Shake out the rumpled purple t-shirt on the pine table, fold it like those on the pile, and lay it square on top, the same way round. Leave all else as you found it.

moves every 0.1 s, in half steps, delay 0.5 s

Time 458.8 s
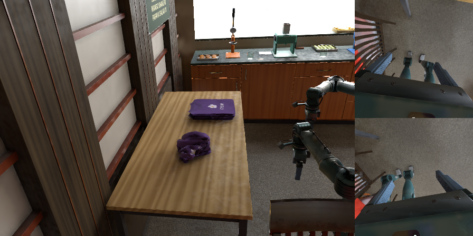C528 R671711593500600500527500596110e725665644 L623712507500600500526500596110e635668433

hold
R495474509 L500474500
R489436524 L500436500
R486412534 L499412502e491446505
R484406536 L499404502e492418501
R483408535 L498404499
R484410533e486460499 L498406499e502418504
R484408533e490444500 L497408500e508406499
R484406536e490440497 L499406502e512414504
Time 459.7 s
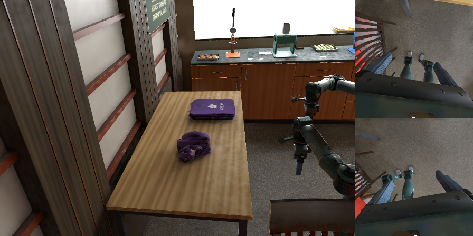C528 R670702597500600500527500596110e725663645 L623703507500600501526500596110e634665433

R484408536501498498500e491438495 L499408502e517418508
R484410533e497426490 L497410500e521416509
R484410533e506416487 L500410500e525422510
R484408533e510410480 L500408500e530422511
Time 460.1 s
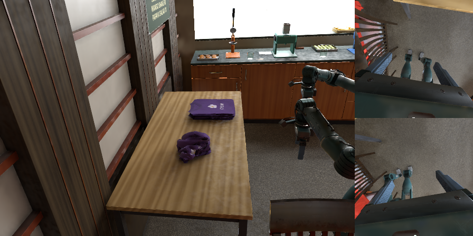C528 R666681605500600500527500596110e723656645 L623682507499600500526500596110e633648434

R483406535e510408475 L498406499e533426516
R483406535e509408466 L498406499e536428518
R486408534e507410459 L499408502e541430522
R486408534e502410448 L499408502501500498500e542434528
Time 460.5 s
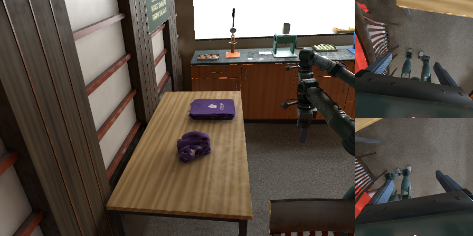C528 R662661612501600499526500596110e721641644 L622662507500600500526500596110e637628435

R489428527e500432454 L500430500e533452523
R494466513e500468477 L498468499
L497494500
L499502502
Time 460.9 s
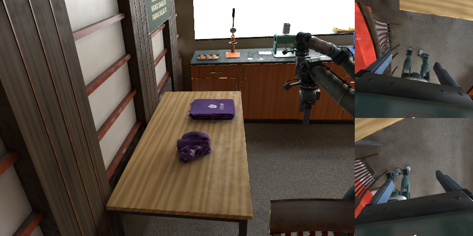C528 R658640620501600499526501597110e723621638 L622640507500600500526500596110e644612439

hold
hold
hold
B502498500
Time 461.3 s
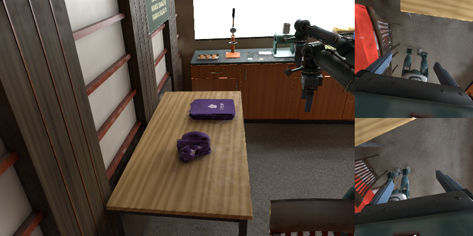C528 R657628625500600499526501597110e723607629 L622628507500600500526499597110e651601443

B505495501
B509491502
B513487502
B517483503
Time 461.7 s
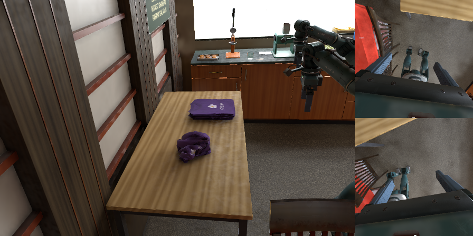C528 R657628625500600500526500597110e723607629 L622628507500600500526500596110e651602443

B520480503
B523477504
B526474505
B528472505
